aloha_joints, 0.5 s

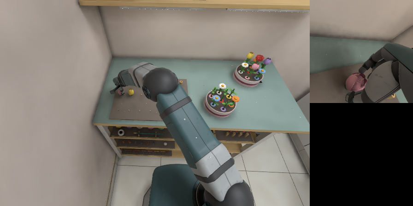R joints -41 60 73 10 0, 584 482 48, 0 0 -100, 75 66 0, 29, tips 15 16 125, 15 77 126, 6 43 74. Torso joints 629. Camera 11 183 790, 56 8 -82, 14 -99 0
[-0.723, 1.048, 1.269, 0.176, -0.002, 0.30, 0.015, 0.016, 0.125, 0.015, 0.077, 0.126, 0.006, 0.043, 0.074, 0.629]

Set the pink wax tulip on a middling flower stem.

[-0.723, 1.048, 1.270, 0.176, -0.002, 0.16, 0.015, 0.026, 0.125, 0.015, 0.066, 0.126, 0.006, 0.043, 0.075, 0.629]
